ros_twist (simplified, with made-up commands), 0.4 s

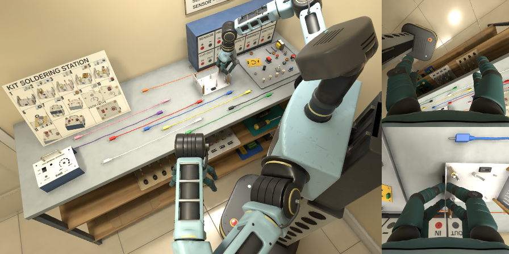R 457 -390 63, 0 0 -100, 57 82 0, 0, tips 19 -5 130, 19 6 131, -19 5 130, -19 -6 130. L 298 243 216, 0 0 -100, 94 35 0, 112, tips 19 66 131, 19 -66 131, -19 -66 131, -19 66 131. Base. Camera 137 479 963, 29 -46 -84, -88 -47 -5

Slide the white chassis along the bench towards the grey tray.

right_twist: {linear: {x: -0.048, y: 0.016, z: 0.001}, angular: {x: -0.01, y: 0.00, z: 0.04}}
right_gripper: {position: 0.000}
right_thumb: {thumb_x: 0.000, thumb_y: 0.000, thumb_z: 0.000}
right_index: {index_x: 0.000, index_y: 0.000, index_z: 0.000}
right_middle: {middle_x: 0.000, middle_y: 0.000, middle_z: 0.000}
right_ring: {ring_x: 0.000, ring_y: 0.000, ring_z: 0.000}
left_twist: {linear: {x: 0.000, y: 0.000, z: 0.000}, angular: {x: 0.00, y: 0.00, z: 0.00}}
left_gripper: {position: 0.112}
left_thumb: {thumb_x: 0.000, thumb_y: 0.000, thumb_z: 0.000}
left_index: {index_x: 0.000, index_y: 0.000, index_z: 0.000}
left_middle: {middle_x: 0.000, middle_y: 0.000, middle_z: 0.000}
left_ring: {ring_x: 0.000, ring_y: 0.000, ring_z: 0.000}
cmd_vel: {linear: {x: 0.000, y: 0.000}, angular: {z: 0.000}}
